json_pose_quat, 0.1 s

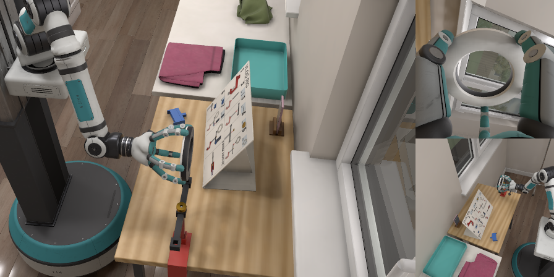R 599 -384 1106, 100 -6 1, -4 -58 81, 151, tips 0 -86 147, 80 -27 147, 49 67 147, -48 66 148, -79 -27 147. Base. Camera 679 -1219 2045, -1 69 -72, 100 6 4
{"arm": {"position": [0.599, -0.384, 1.106], "rotation": [0.343, 0.635, 0.304, 0.621], "gripper": 0.151, "thumb": [0.000, -0.086, 0.147], "index": [0.080, -0.027, 0.147], "middle": [0.049, 0.067, 0.147], "ring": [-0.048, 0.066, 0.148], "little": [-0.079, -0.027, 0.147]}, "base": [0.000, 0.000, 0.000]}

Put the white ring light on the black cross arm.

{"arm": {"position": [0.599, -0.385, 1.101], "rotation": [0.340, 0.636, 0.304, 0.622], "gripper": 0.136, "thumb": [0.000, -0.058, 0.151], "index": [0.029, -0.004, 0.147], "middle": [0.022, 0.022, 0.146], "ring": [-0.018, 0.024, 0.147], "little": [-0.029, -0.008, 0.147]}}
